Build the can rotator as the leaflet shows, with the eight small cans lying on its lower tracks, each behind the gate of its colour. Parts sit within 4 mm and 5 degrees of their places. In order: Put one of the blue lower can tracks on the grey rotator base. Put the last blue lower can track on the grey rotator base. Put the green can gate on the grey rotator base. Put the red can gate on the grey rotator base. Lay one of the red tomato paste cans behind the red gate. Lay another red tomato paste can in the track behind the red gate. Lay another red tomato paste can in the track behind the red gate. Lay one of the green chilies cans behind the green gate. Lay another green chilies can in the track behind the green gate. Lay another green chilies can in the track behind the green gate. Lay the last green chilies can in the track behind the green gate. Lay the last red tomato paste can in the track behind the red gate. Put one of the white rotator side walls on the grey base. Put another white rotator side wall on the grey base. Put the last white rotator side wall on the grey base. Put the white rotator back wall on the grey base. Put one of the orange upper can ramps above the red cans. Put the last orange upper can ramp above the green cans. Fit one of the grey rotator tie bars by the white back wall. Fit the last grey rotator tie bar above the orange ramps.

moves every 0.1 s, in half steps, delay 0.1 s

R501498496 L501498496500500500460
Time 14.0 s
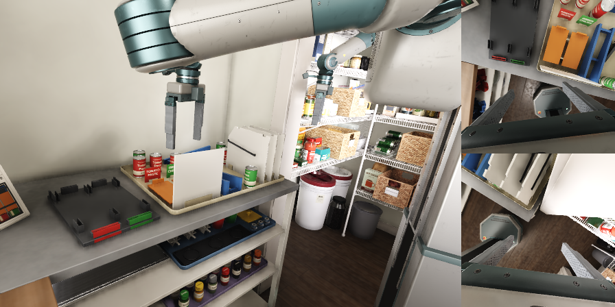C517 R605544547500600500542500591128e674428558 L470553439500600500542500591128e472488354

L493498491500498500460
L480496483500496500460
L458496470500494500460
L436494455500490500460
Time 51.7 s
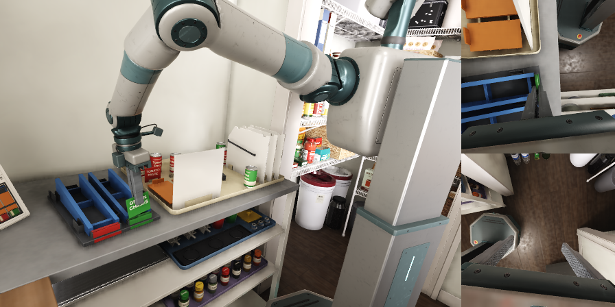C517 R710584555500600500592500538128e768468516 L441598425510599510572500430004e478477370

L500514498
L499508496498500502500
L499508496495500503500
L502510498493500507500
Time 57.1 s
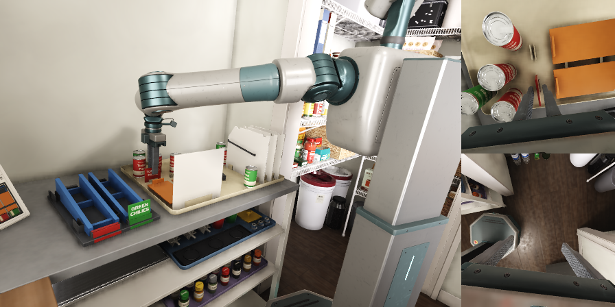C517 R710584555500600500592500538128e768468516 L429606506500600500566500425024e454516427

hold
hold
hold
hold
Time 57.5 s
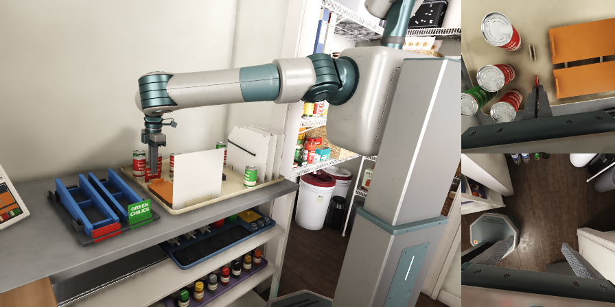C517 R710584555500600500592500538128e768468516 L429606506500600500566500424004e454516427

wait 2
L500484498
L500470498
L500456498
L501452496
L500454484
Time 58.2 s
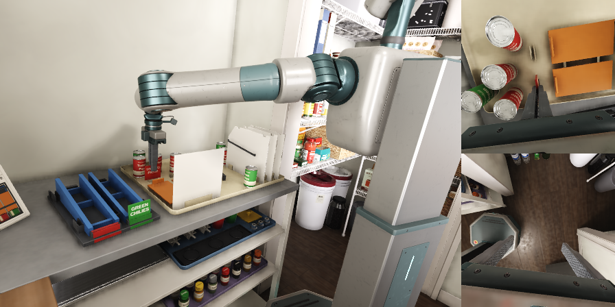C517 R710584555500600500592500538128e768468516 L429603506500600500566500424004e454515427

L498456467
L496454441500498500500
L496450415
L493446392502498498500
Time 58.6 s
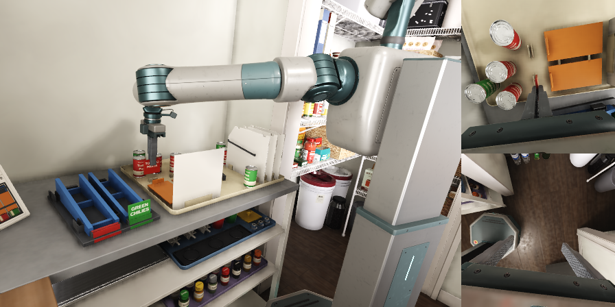C517 R710584555500600500592500538128e768468516 L429595501500600500566500425004e454511422

L493444380503498496500
L491446374505498495500
L490454371503496494500
L488470367505496495500
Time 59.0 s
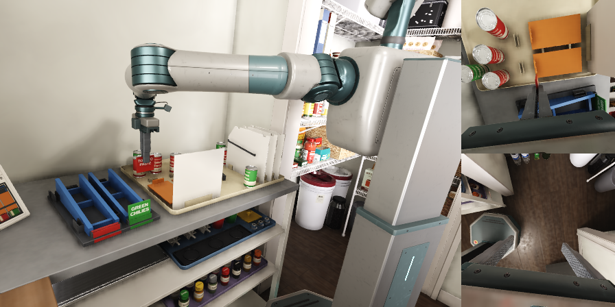C517 R710584555500600500592500538128e768468516 L427587482501600501567500425004e457500404

L489484365503496494500e540434413
L489498363505496495500e544440417
L491506363505496495500
L493512362505496495500
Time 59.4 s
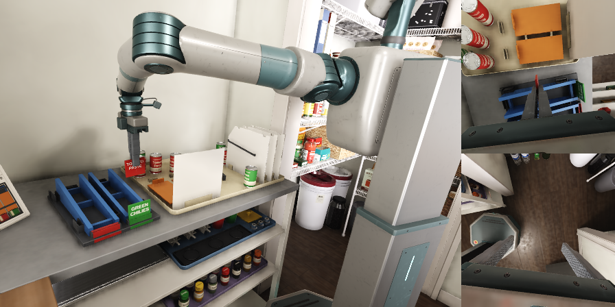C517 R710584555500600500592500538128e768468516 L425583460504600504568500427004e464488389

L495514362505496495500
L497516362503496494500
L499518365503496496500e542472447
L499522365503496496500
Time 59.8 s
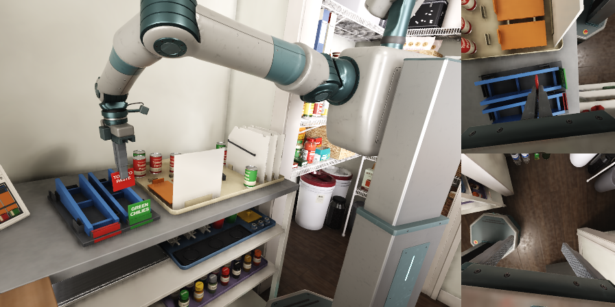C517 R710584555500600500592500538128e768468517 L423586437507599507570500429004e471480378

L500526369505496497500
L500534383
L501538403
L501540436500500498500
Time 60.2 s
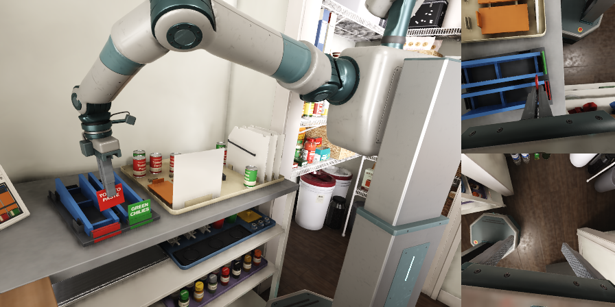C517 R710584555500600500592500538128e768468517 L423591413509599510572500430004e477477370

L499536462
L500526484
Le500510498
hold
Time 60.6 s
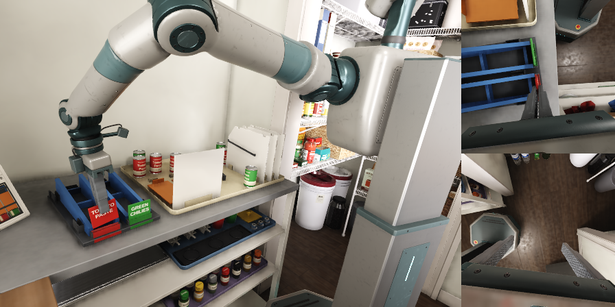C517 R710584555500600500592500538128e768468517 L423597407510599510572499430004e477479370

hold
hold
hold
hold
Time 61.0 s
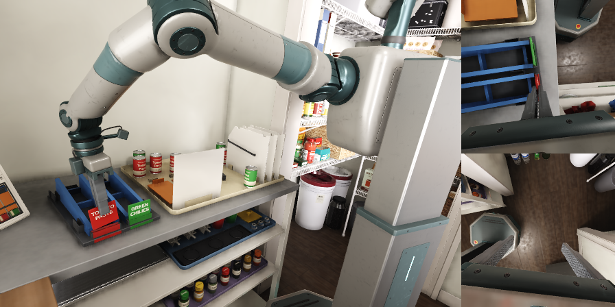C517 R710584555500600500592500538128e768468517 L423597407510599510572499430004e477480370

hold
L502498500
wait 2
L502504500500500502500
L504510501
L504516501
L502516500
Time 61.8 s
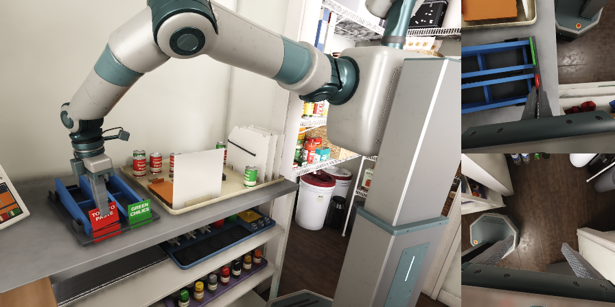C517 R710584555500600500592500538128e768468517 L423598407510599510572500430004e477480370

L500512498
L499508496
L499508496497500504500
L500510498493500507500
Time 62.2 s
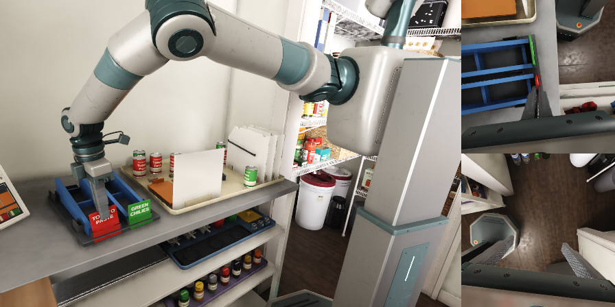C517 R710584555500600500592500538128e768468517 L423601407509599509572500430004e476481371

L504510503488500512500
L507510505486500514500
L507508505488500512500
L505508505493500509500
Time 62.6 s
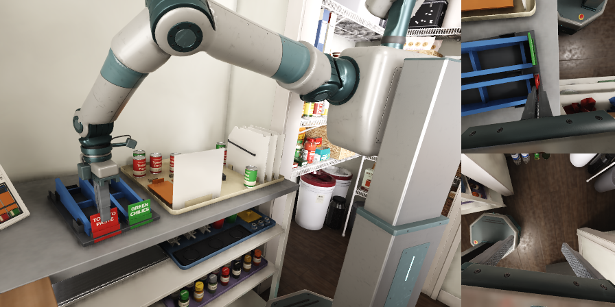C517 R710584555500600500592500538128e768468517 L424603407503600503572500430004e475479372

L504506503
L502502500498500502500
L502502500
hold
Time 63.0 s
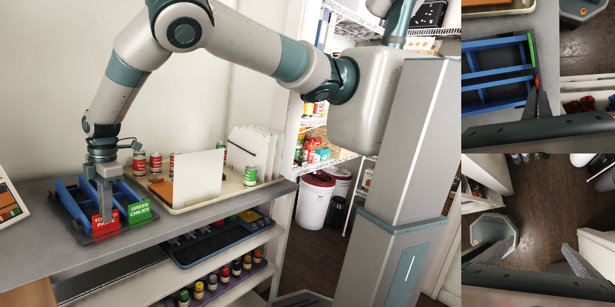C517 R710584555500600500592500538128e768468517 L424604407500600500572500430004e475477373

hold
L502502500500500500514
hold
hold
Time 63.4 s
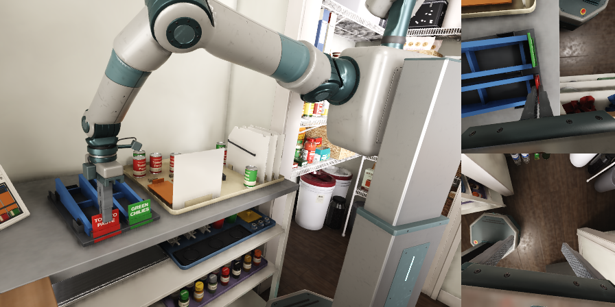C517 R710584555500600500592500538128e768468517 L424604408500600500572500430018e475478373

hold
L500496498
L500484498
L500470498
L502458498
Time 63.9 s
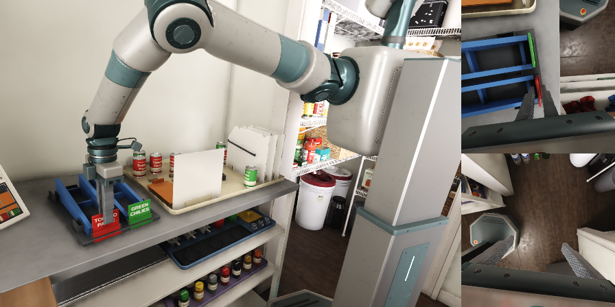C517 R710584555500600500592500538128e768468517 L424604408500600500572500430018e475477373

L504454501
L507458511
L510466528e507492495
L516468557503500496500e497500504
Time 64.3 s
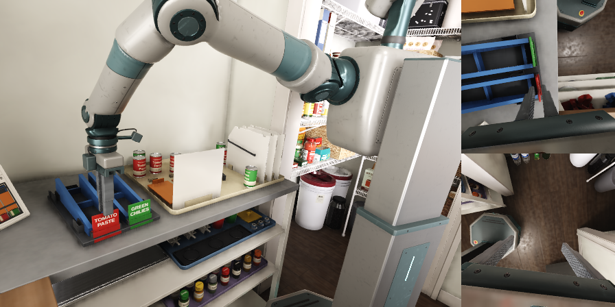C517 R710584555500600500592500538128e768468517 L424597408500600500572500430018e477474371

L524466586507502493540e493506507
L531462611510502489540e486510514
L535462626512502488528e479518521
L534462634514502484500e472524530
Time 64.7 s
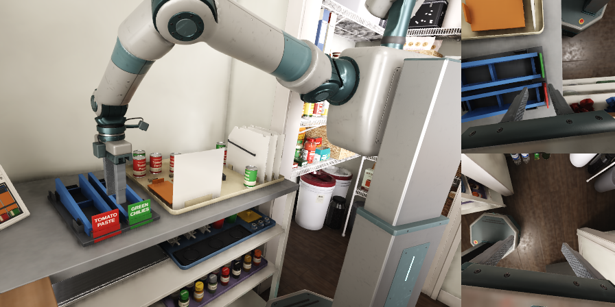C517 R710584555500600500592500538128e768468517 L427591420503600503571500430058e476474372

L533464638517502482500e469534532
L529466639519502480500
L527470641519502480500
L522474642521502479500
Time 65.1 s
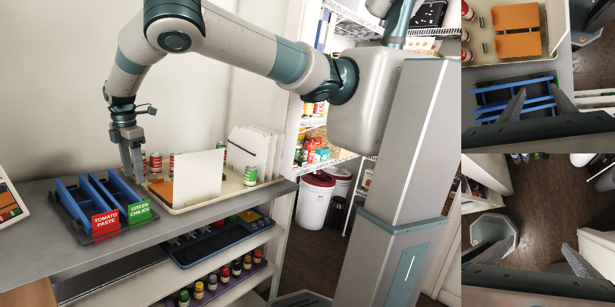C517 R710584555500600500592500538128e768468517 L433585446514598512570499429066e470481379

L520478644521504477500
L516482644521504477500
L514486645523504477500
L512492645523502479500
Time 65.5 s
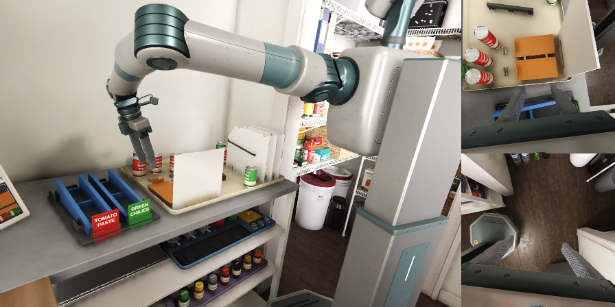C517 R710584555500600500592500538128e768468516 L436581471527593523569498427066e462491391

L512496645523502479500
L516502644521502479500
L520506642521502481500
L522512642521502481500
